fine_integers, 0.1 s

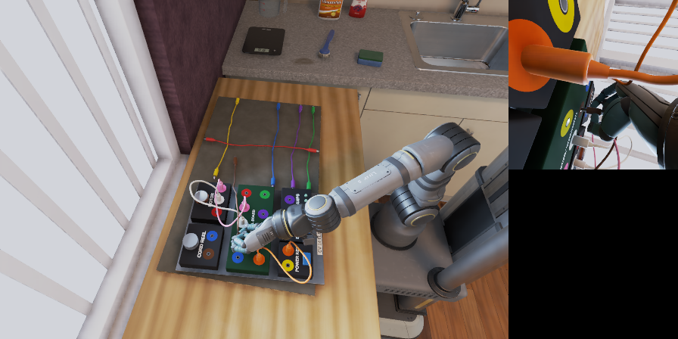R 535 204 960, 68 -38 -63, 57 82 12, 0, tips 7 31 88, 16 47 91, 6 38 53. Base. Camera 448 507 1623, 9 -61 -79, -99 -14 -1
53476,20376,95961,7367,21320,-1866,0,747,3149,8809,1600,4721,9097,567,3751,5251,0,0,0

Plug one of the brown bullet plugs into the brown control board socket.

53420,20143,94860,7338,21350,-2004,0,1734,4996,7669,1998,2720,7689,567,3753,5243,-8,-4,-1
